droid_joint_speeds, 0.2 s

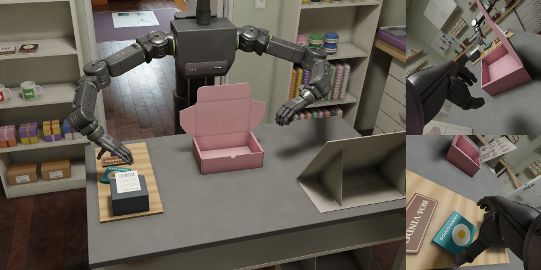R joints 66 64 -69 58 120 -76 -82, 531 -440 84, 0 2 -100, 37 93 2, 81, tips 12 -22 96, 17 101 97, 3 102 98, -10 102 95, -24 99 77. L joints 64 62 -64 93 126 -58 -61, 524 213 165, 8 -33 -94, -24 91 -34, 36, tips 12 -15 104, 18 -63 105, 3 -64 106, -11 -64 102, -23 -66 92. Torso joints 752. Base. Camera 1842 -432 975, -83 20 -52, 23 97 1

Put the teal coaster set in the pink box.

[-0.20, -0.16, 0.02, -0.26, 0.03, 0.11, -0.24, 0.00, 0.000, 0.000, 0.000, 0.000, 0.000, 0.000, 0.000, 0.000, 0.000, 0.000, 0.000, 0.000, 0.000, 0.000, 0.000, 0.00, 0.00, 0.00, 0.00, 0.00, 0.00, 0.00, 0.55, 0.000, 0.000, 0.000, 0.000, 0.000, 0.000, 0.000, 0.000, 0.000, 0.000, 0.000, 0.000, 0.000, 0.000, 0.000, 0.000, 0.000, 0.000, 0.00]
